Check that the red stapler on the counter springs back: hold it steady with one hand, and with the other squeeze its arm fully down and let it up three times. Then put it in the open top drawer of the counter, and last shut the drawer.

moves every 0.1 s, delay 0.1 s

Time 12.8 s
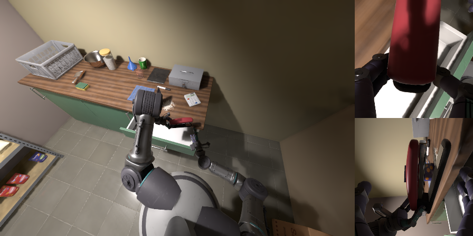C557 R525654322476500597500600500081t500454596i508546597m492546597e580645249 L494656337565574516523500403023t500516595i508482597m492483596e479574309

R498503506497501504500 L500498499500500499500
R496506512496501507500
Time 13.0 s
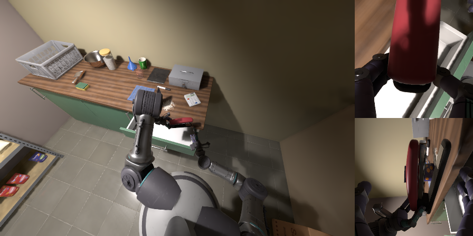C557 R525655322477500597499600499081t500454596i508546597m492546597e580645249 L494656338565575516523500403023t500516595i508482597m492483596e479574309

R496508516495501510500
R495508518494501511500
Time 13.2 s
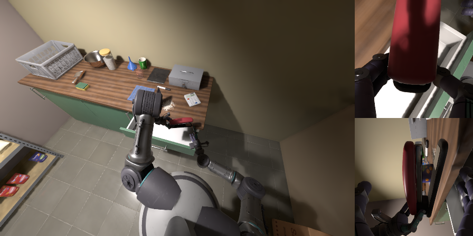C557 R525656325478502597494600496081t500454596i508546597m492546597e578646250 L494656337565574516523500403023t500516595i508482597m492483596e479574309

R495508518495501509500
R495505517497501506500
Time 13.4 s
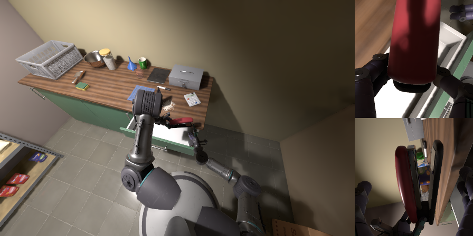C557 R524658329478505597485599492081t500454596i508546597m492546597e575647252 L494656337565574516523500403023t500516595i508482597m492483596e479574309

R496502517
R496501517
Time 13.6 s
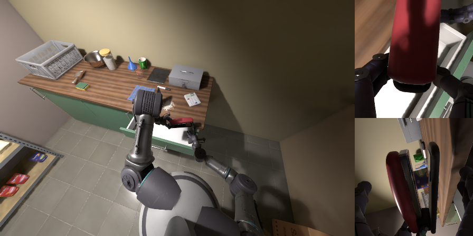C557 R522659333479506598480597490081t500454596i508546597m492546597e571647254 L494656337565574516523500403023t500516595i508482597m492483596e479574308

R496501516500500500500
R497501514
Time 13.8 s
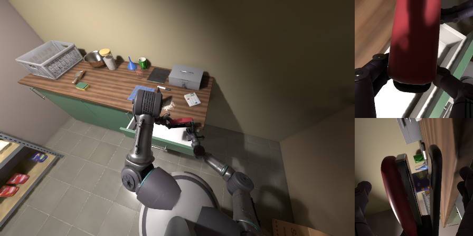C557 R522660337479506597480597489081t500454596i508546597m492546597e569646256 L494656337565574516523500403023t500516595i508482597m492483596e479574308

R498500512
R498500507
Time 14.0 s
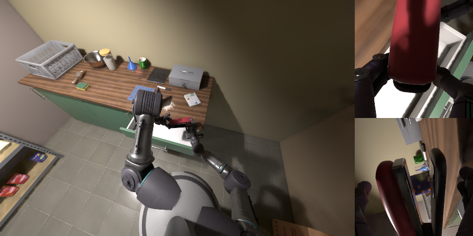C557 R521660339479506598480597489081t500454596i508546597m492546597e566646257 L494656337565574516523500403023t500516595i508482597m492483596e479574308

hold
hold
